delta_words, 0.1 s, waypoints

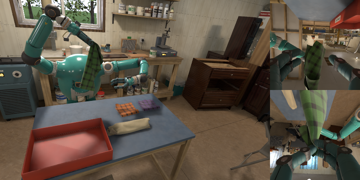R -240 187 908, 72 62 30, -43 7 90, 0, tips 0 -5 142, 12 7 145, -12 6 145. L -99 478 972, -90 14 -42, 42 0 -91, 59, tips 0 39 145, 12 -37 146, -12 -37 147. Base. Camera 689, 5 46 89, 99 -11 0

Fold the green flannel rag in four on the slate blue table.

R down 1 tipleft 1t500516491i500487493m500486494 L right 0 tipaway 0 open 1t500500500i500500500m500500500
